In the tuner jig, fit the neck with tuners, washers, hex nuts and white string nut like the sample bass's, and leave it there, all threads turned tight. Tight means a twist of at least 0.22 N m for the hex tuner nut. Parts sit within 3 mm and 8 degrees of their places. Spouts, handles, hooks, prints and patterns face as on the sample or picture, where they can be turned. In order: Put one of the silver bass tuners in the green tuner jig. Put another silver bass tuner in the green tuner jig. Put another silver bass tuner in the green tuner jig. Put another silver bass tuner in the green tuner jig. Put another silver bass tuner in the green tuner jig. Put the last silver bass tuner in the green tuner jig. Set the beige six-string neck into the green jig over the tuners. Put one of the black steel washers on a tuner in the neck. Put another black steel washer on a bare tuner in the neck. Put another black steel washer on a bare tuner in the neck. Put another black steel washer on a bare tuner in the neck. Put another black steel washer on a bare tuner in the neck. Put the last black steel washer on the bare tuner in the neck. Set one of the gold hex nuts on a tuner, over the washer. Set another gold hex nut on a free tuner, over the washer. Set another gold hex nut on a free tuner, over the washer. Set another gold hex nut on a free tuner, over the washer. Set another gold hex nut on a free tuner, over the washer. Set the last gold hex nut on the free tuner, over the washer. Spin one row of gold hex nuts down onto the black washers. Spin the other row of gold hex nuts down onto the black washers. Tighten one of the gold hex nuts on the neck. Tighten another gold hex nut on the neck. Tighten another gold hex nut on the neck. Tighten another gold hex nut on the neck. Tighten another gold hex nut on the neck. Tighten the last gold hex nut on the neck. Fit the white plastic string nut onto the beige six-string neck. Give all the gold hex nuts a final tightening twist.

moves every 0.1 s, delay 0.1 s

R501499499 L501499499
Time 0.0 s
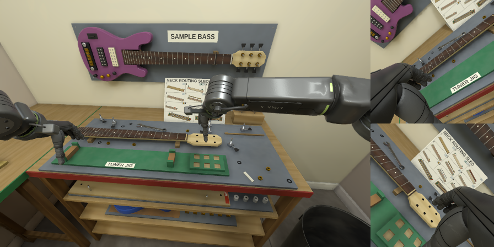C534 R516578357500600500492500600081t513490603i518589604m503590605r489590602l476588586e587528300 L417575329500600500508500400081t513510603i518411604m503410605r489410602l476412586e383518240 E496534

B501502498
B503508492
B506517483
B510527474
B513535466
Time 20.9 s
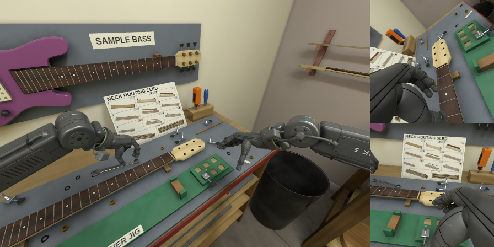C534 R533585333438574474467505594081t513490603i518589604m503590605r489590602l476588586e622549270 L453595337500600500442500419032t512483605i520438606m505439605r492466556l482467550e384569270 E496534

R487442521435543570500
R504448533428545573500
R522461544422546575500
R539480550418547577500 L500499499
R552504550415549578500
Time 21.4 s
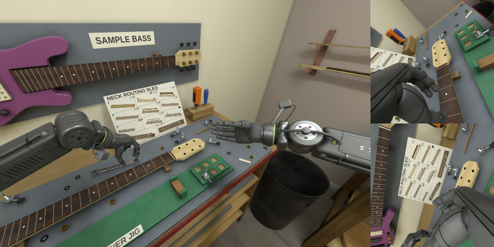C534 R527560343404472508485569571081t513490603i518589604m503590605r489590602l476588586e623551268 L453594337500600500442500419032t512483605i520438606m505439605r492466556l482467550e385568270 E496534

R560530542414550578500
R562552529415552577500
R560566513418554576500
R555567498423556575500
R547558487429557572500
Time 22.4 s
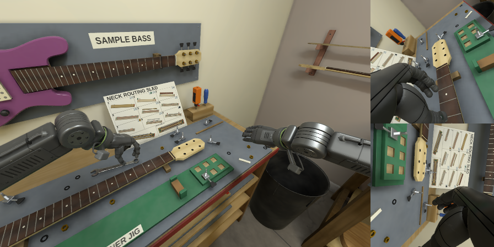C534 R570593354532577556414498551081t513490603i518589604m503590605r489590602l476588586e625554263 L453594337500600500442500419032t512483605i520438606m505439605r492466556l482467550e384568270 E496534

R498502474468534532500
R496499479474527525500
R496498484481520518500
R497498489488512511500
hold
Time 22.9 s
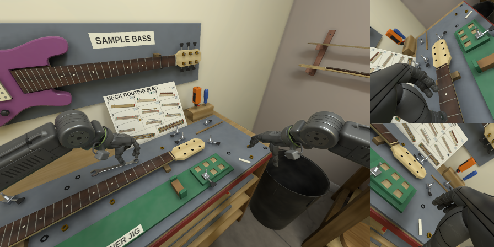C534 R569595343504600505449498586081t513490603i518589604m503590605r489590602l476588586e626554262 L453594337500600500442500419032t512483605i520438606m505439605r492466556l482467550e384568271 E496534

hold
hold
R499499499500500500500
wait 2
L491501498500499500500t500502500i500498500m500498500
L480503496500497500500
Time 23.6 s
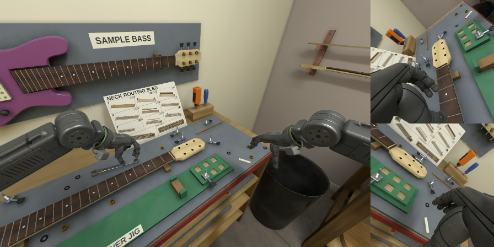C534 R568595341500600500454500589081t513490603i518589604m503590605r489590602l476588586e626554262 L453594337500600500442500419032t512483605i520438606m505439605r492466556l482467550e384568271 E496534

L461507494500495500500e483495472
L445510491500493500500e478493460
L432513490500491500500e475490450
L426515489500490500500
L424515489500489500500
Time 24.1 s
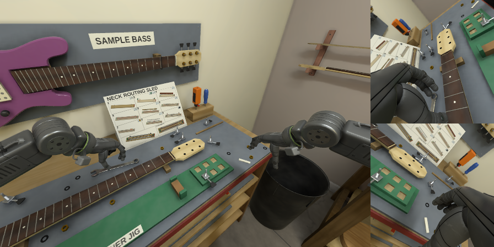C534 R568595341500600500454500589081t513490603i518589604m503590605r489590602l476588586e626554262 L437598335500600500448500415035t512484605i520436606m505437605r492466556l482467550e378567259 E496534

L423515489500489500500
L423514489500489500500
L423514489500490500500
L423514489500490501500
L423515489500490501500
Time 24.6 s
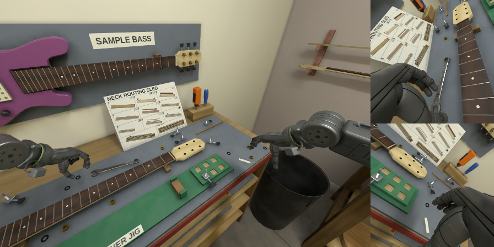C534 R568595342500600500454500589081t513490603i518589604m503590605r489590602l476588586e626554262 L406604331501600500461500408035t512485605i520436606m505437605r492466556l482467550e372562240 E496534

L423515489500489501500
L423515488500489501500
L423514489500489501500
L423514488500490501500
L423514489500490501500
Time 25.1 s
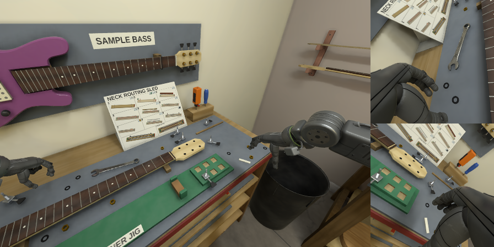C534 R568595342500600500454500589081t513490603i518589604m503590605r489590602l476588586e626554262 L375611327500600500475500403035t512485605i520436606m505437605r492466556l482467550e371559231 E496534

L424515489500490501500
L427516489500489501500
R501500499 L434516490500490501500
L453516493
L475514496
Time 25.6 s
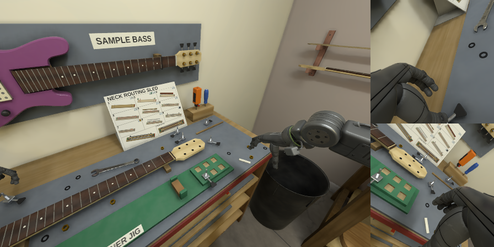C534 R568595342500600500454500589081t513490603i518589604m503590605r489590602l476588586e626554262 L344617323500600500489500401035t512485605i520436606m505437605r492466556l482467550e372561234 E496534

L492510498
L499505499
hold
hold
hold
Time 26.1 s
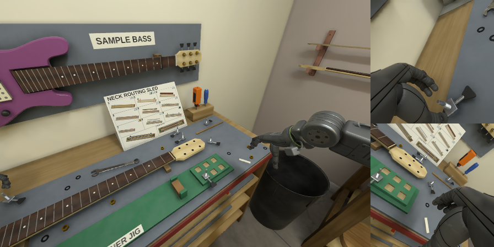C534 R568595342500600500454500589081t513490603i518589604m503590605r489590602l476588586e626554262 L337621322500600500492500400035t512485605i520436606m505437605r492466556l482467550e372564237 E496534

hold
hold
L503499500
hold
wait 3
L500504501501499500500
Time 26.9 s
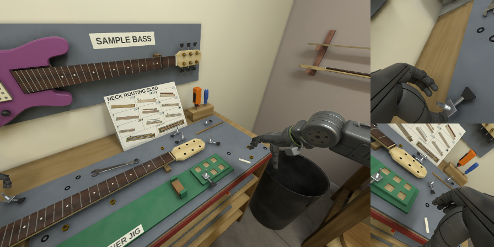C534 R568595342500600500454500589081t513490603i518589604m503590605r489590602l476588586e626554262 L338621322500600500492500400035t512485605i520436606m505437605r492466556l482467550e372564237 E496534

L499510502
L499518503
L499524503
L499525502e503509511
L500522500500500500500
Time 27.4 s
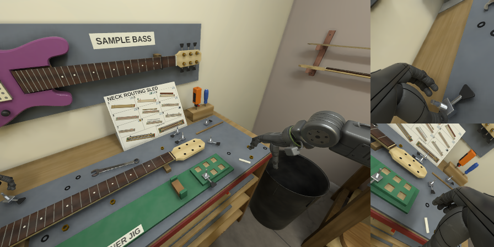C534 R568595342500600500454500589081t513490603i518589604m503590605r489590602l476588586e626554262 L337627323500600500493500400035t512485605i520436606m505437605r492466556l482467550e373566239 E496534

L500515500
L501511499
hold
hold
hold
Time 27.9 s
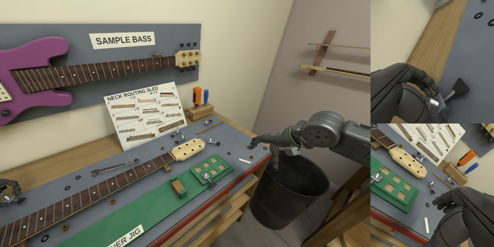C534 R568595342500600500454500589081t513490603i518589604m503590605r489590602l476588586e626554262 L337633324500600500493500400035t512485605i520436606m505437605r492466556l482467550e373568242 E496534

hold
hold
hold
L500499498
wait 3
Lt500496500i500504500m500503500
L501500499t500493500i500506500m500505500
Li500506500m500505500
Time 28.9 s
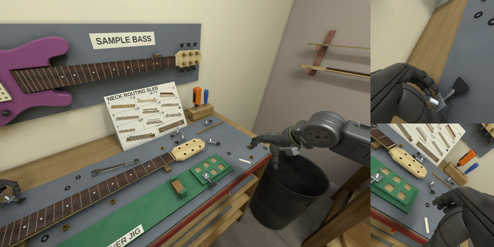C534 R568595342500600500454500589081t513490603i518589604m503590605r489590602l476588586e626554262 L337633323500600500493500400034t512484605i520437606m505437605r492466556l482467550e373569242 E496534

Lt500494500i500506500m500506500
Lt500495500i500506500m500506500
Lt500499499i500502499m500501499
Lt501490497i499504498m500503498r500500499l500500499
Lt502482494i499507498m500506497r500500497l500500498
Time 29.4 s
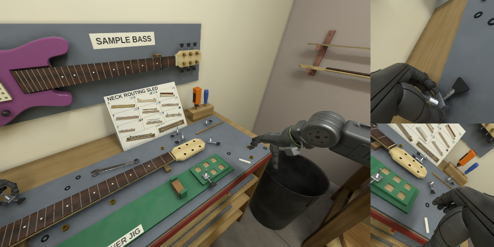C534 R568595342500600500454500589081t513490603i518589604m503590605r489590602l476588586e626554262 L337633323500600500493500400023t512479605i520444606m505443606r492466556l482467550e373569242 E496534

Lt502478492i498510497m500509496
Lt502479493m499510496l501500498
L500498499i498511497r500500498l501500498
L500495499r500500498
L500490499i499511497r499500498l500500498
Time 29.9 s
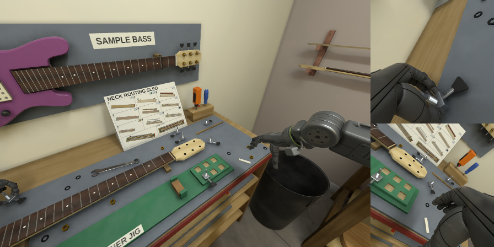C534 R568595342500600500454500589081t513490603i518589604m503590605r489590602l476588586e626554262 L337633323500600500493500400020t512476604i519444605m505444605r492466552l483467547e373569242 E496534

L503483499
L511473500500501499500r500500498l500500498
L524466502501503499500
L545470505501506498500
L564480508502508497500r500499498l500499499
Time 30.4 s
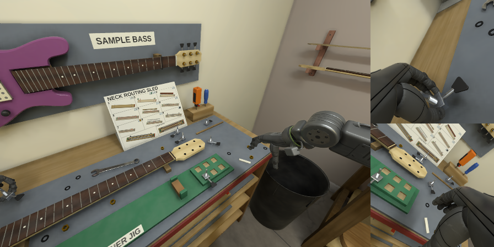C534 R568595341500600500454500589081t513490603i518589604m503590605r489590602l476588586e626554262 L340626324500600500492500400020t512476604i520444605m505444605r492466550l482467545e373565239 E496534

L577488510502510496500
L582492511502511496500
L584493511502511496500
L585494511502511496500
L585494510502511496500m500509497r499499499l500499499
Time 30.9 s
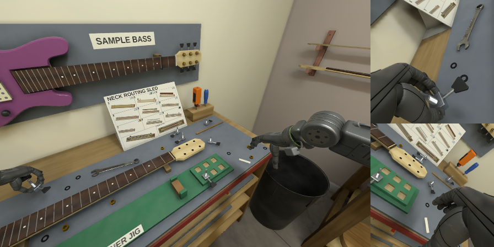C534 R568595342500600500454500589081t513490603i518589604m503590605r489590602l476588586e626554262 L368620328504600502479503402020t512476604i520444605m505444605r492465548l482466544e372561233 E496534

L585494510502511496500
L584494510502511495500
L584494511502511495500e504511525
L584494511502511496500
L583493511502511496500
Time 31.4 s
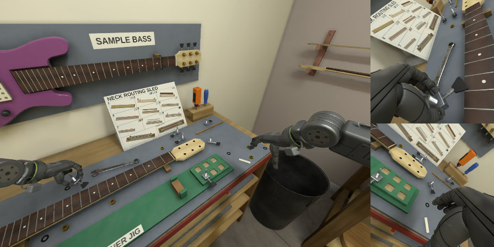C534 R568595342500600500454500589081t513490603i518589604m503590605r489590602l476588586e626554262 L402618333510599504465507407020t512476604i520444605m505444605r491464547l482465543e372564239 E496534

L583493511501511496500
L583493511501511496500
L583494511501511496500
L582494511501511496500
L582494510501511496500
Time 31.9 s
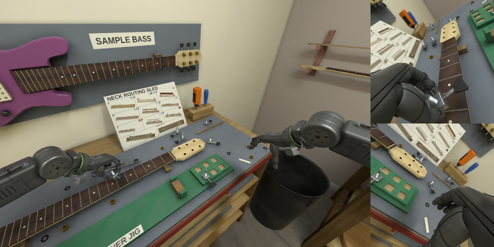C534 R568595341500600500454500589081t513490603i518589604m503590605r489590602l476588586e626554262 L436616338515599503451510413020t512476604i520444605m505444605r491464547l482465543e377571254 E496534

L582493510501511496500e533516551
L583493510501511496500
L582493510501511496500
L582494511501510495500
L582494511501510495500t501480494
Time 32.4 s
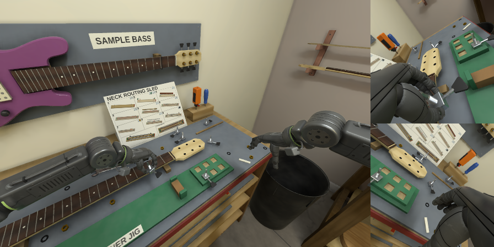C534 R568595341500600500454500589081t513490603i518589604m503590605r489590602l476588586e626554262 L470614343520598501439514422020t512476604i520444605m505444605r491464547l482465543e391578275 E496534

L582494511501510495500e556507543
L582493511501511496500
L581493511501511496500
L581495510501510496500
L578499510501510496500
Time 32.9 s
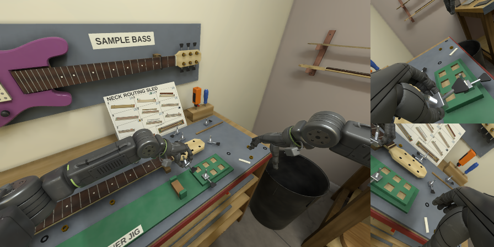C534 R568595341500600500454500589081t513490603i518589604m503590605r489590602l476588586e626554262 L504612348526597498429518432020t511476604i520444605m505443605r491464547l482465543e413582293 E496534

L571505509501509496500
L550518507
L528530503501503498500
L509531501
L500525500
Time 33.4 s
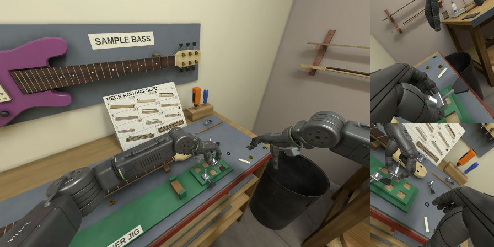C535 R568596341500600500454500589081t513490603i518589604m503590605r489590602l476588586e625554262 L530616352529595495422521441020t511476604i520444605m505443605r491464547l482465543e436584299 E496534

hold
L498506499
L499502499
hold
hold
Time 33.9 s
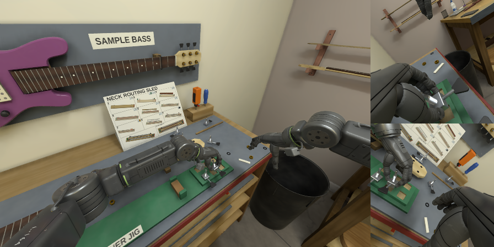C534 R568595341500600500454500589081t513490603i518589604m503590605r489590602l476588586e625554262 L531622352530595496422522441020t511476604i520444605m505443605r491464547l482465543e437588298 E496534

hold
Lt503480493
hold
L498498499
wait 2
L496505499498499498500
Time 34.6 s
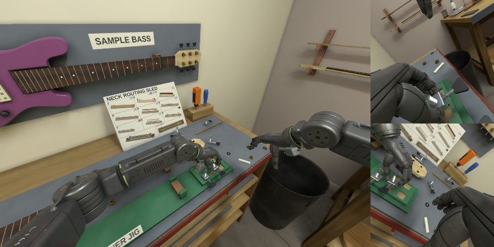C534 R568595341500600500454500589081t513490603i518589604m503590605r489590602l476588586e625554262 L530622352530595496422522441020t512476604i520444605m505443605r491464547l482465543e437588298 E496534

L495511499497498497500e498505498
L495513499
L497511499
L497506499499500499500
hold
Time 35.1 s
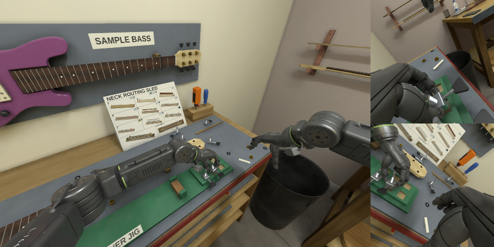C535 R568595341500600500454500589081t513490603i518589604m503590605r489590602l476588586e625554262 L529626352532594494424522439020t512476604i520444605m505443605r491464547l482465543e436589297 E496534

L496500499500500502500
L496500499501500505500
L499501498502500511500
L502502498503500517500
L503502498504500521500
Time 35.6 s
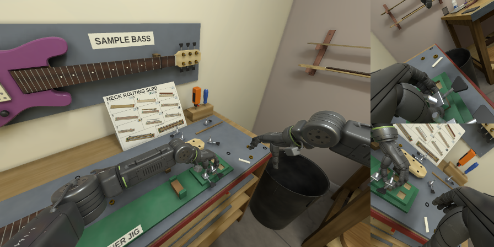C534 R568595341500600500454500589081t513490603i518589604m503590605r489590602l476588586e625554262 L529627352529596494423519439020t512476604i520443605m505443605r491464547l482465543e437588298 E496534

L504503498504500521500
L503502498503500516500t502482494i499513496m500511496
L502501498502500510500
hold
hold
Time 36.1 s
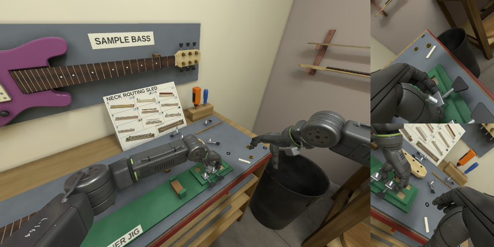C535 R568595341500600500454500589081t513490603i518589604m503590605r489590602l476588586e625554262 L530628352505600498420502440020t512476604i521443605m506443605r491464547l482465543e444582301 E496534

hold
Lt502486495i498509497m499508497
L499500498t501495499i499503499m500503499
Lt500501500i500499500m500499500
L499499498t500501500i501499500m500499500
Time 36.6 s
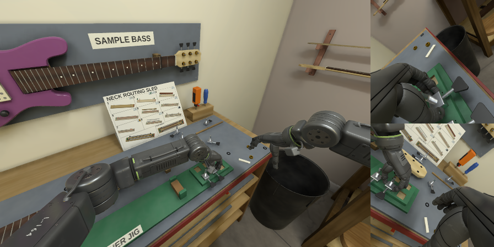C535 R568595341500600500454500589081t513490603i518589604m503590605r489590602l476588586e625554262 L530628352503600498420501440021t512476604i520443605m505443605r491464547l482465543e445582301 E496534

L499494499t500502500i500498500m500498500
L499488499t500502500i500498500m500498500
L499477499t500505500i500496500m500496500r500500501l500500501
L499468498i500498500m500498500r500502503l501502502
L499461499r500501505l500501504
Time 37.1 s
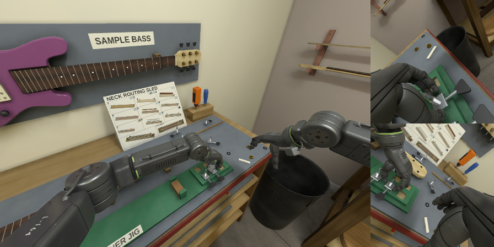C535 R568595341500600500454500589081t513490603i518589604m503590605r489590602l476588586e625554262 L530625352503600498420501440028t512480604i521439605m506439605r491464547l482465543e445581302 E496534

L499460498i499500500r500501503l500501503e500476507
L499466499r500500502e500480505
L499475498r500500502l500500502
L499485499l500499502
Lr500500502
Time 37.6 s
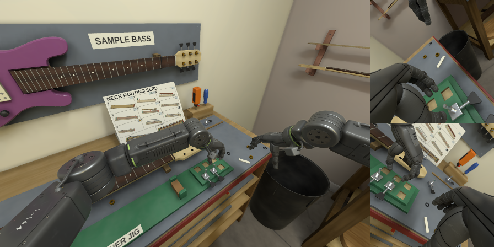C534 R568595341500600500454500589081t513490603i518589604m503590605r489590602l476588586e625554262 L530611352503600498420501440032t512483604i520438605m506438605r491466552l481467547e444573304 E496534

L499497499r500500502l501500501
hold
hold
Lr500500501l500500501 B501498501
B502494504
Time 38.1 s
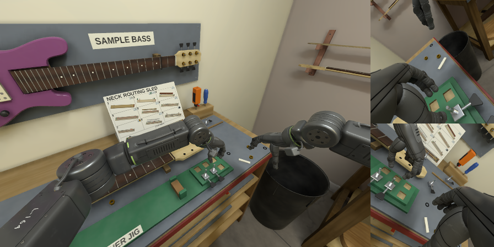C534 R568595341500600500454500589081t513490603i518589604m503590605r489590602l476588586e625554262 L530610352503600498420501440032t512483604i520438605m506438605r491466555l482467549e444572304 E496534

Ll500501501 B505487509
B507479514
B510472518
B513465523
B516459527
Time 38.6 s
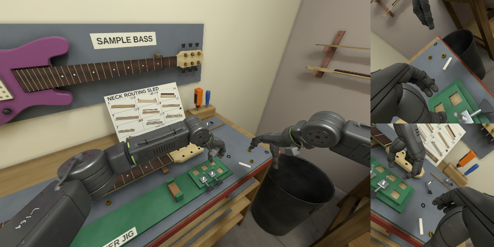C534 R568595342500600500454500589081t513490603i518589604m503590605r489590602l476588586e625554260 L530610352503600498420502440032t512483604i520438605m506438605r491466555l482467550e444572304 E496534

B517454531
B519450533
B521446536
B523442539
B524439541
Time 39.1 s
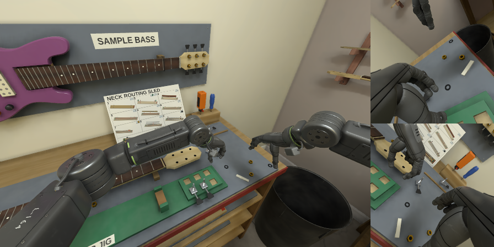C534 R568595342500600500454500589081t513490603i518589604m503590605r489590602l476588586e623554259 L530610352503600498420501440032t512483604i520438605m506438605r491466555l482468550e443572304 E496534

B525437542
B525436542
B525436543
B525436543
B524438542
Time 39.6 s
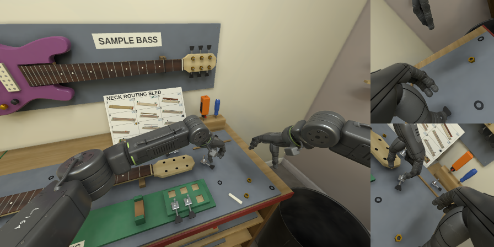C534 R568595341500600500454500589081t513490603i518589604m503590605r489590602l476588586e622554259 L530610352503600498420501440032t512483604i520438605m506438605r491466555l482468550e442572303 E496534

B523440540
B522443538
B521446535
B519451532
B517457529
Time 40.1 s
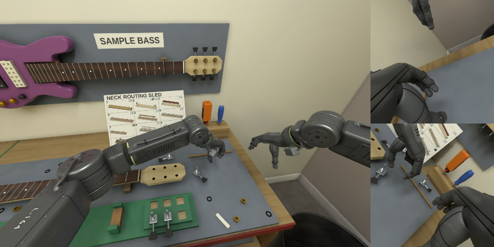C535 R568595341500600500454500589081t513490603i518589604m503590605r489590602l476588586e623554259 L530610352503600498420501440032t512483604i520438605m506438605r491466555l482468550e441572303 E496534

B514463525
B511468521
B509475517
B507482512
B504489507
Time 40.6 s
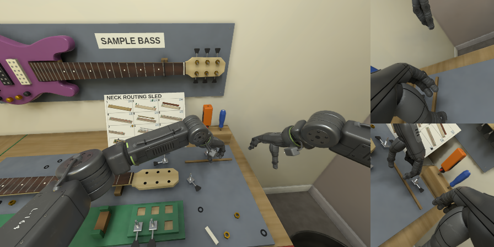C535 R567595341500600500454500589081t513490603i518589604m503590605r489590602l476588586e624554261 L529610352503600498420501440032t512483604i520438605m506438605r491466555l482468550e442572303 E496534

hold
hold
hold
hold
hold
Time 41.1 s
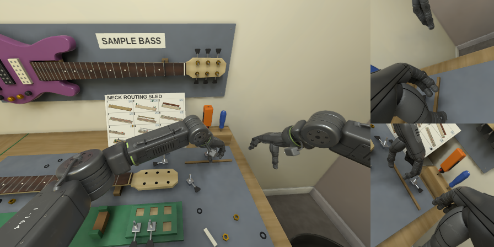C534 R568595341500600500454500589081t513490603i518589604m503590605r489590602l476588586e626554262 L530610352503600498420502440032t512483604i520438605m506438605r491466555l482468550e444572304 E496534

hold
E512506
E538518
E572534
E602548
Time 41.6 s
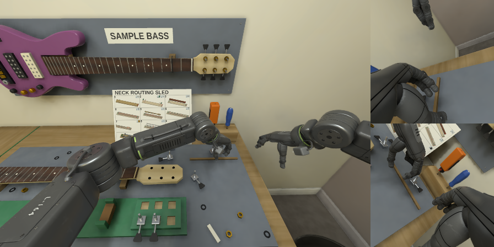C537 R576595336500600500461500592081t513490603i518589604m503590605r489590602l476588586e627553252 L539609350503600498416501446032t512483604i520438605m506438605r491466555l482468550e450572308 E500536

E616555
E610553
E585541
hold
hold
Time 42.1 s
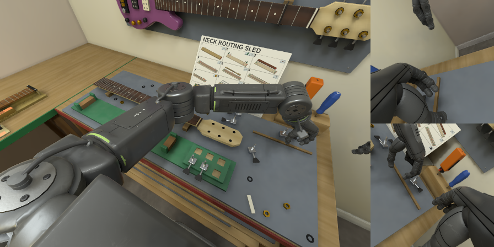C551 R620590286500600500513500599081t513490603i518589604m503590605r489590602l476588586e622548188 L595604317502600497400501496032t512483604i520438605m506438605r491466555l482468550e497567326 E531551

hold
hold
hold
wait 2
L496500506500496500500t500502500i500498500m500498500
L493501514500491500500
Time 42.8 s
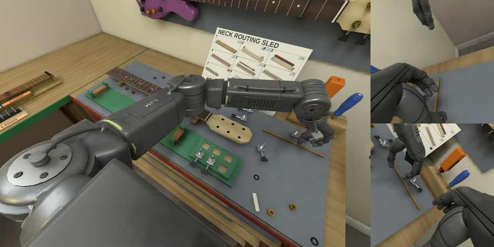C552 R623589281500600500517500598081t513490603i518589604m503590605r489590602l476588586e620548183 L599604312501600497400501501032t512483604i520438605m506438605r491466555l482468550e501566327 E533552

L488503529500482500500
L484505541501475500500
L480507551501469501500
L478508555501466501500
L478508557501464501500
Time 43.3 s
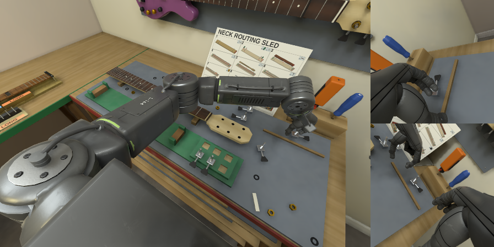C552 R623589281500600500517500598081t513490603i518589604m503590605r489590602l476588586e620548183 L594606326501600498404501471036t512485604i520436605m506436606r491466555l482468550e497567330 E533552

L478507558501464501500
L478507559501464501500e495499503
L478507559501464501500e498496502
L478508559501464501500
L478508558501464501500
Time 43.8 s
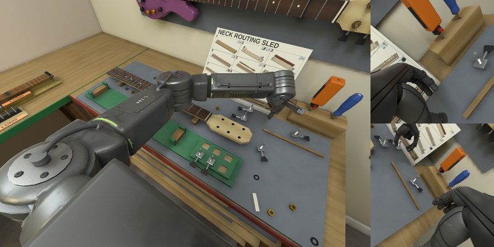C552 R623589281500600500517500598081t513490603i518589604m503590605r489590602l476588586e620548183 L586609350501600499430499428036t512485604i520436605m506436606r491466555l482468550e492567332 E533552

L479508556501465501500
L480509552501467501500
L485511536501476501500
L491512520
L496509507
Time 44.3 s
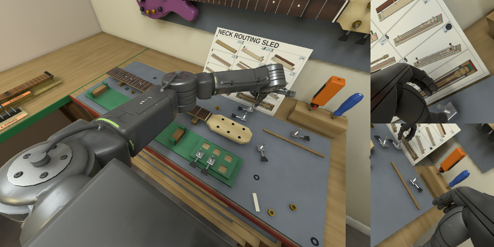C552 R623589280500600500517500598081t513490603i518589604m503590605r489590602l476588586e620548182 L578613371500600499468499405036t512485604i520436605m506436606r491466555l482468550e496566330 E533552

L498504502501499500500
hold
L498500499
hold
hold
hold
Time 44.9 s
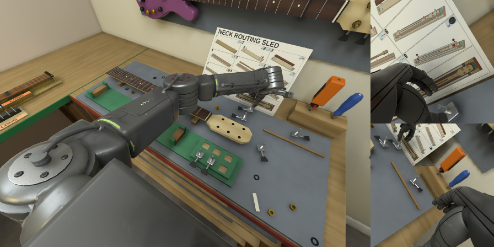C552 R623589280500600500517500598081t513490603i518589604m503590605r489590602l476588586e620548182 L578615372500600500469500405036t512485604i520436605m506436606r491466555l482468550e497567329 E533552

L497504500500498500500
L496510500500497500500
L495518500500496500500
L495523500
L496524499
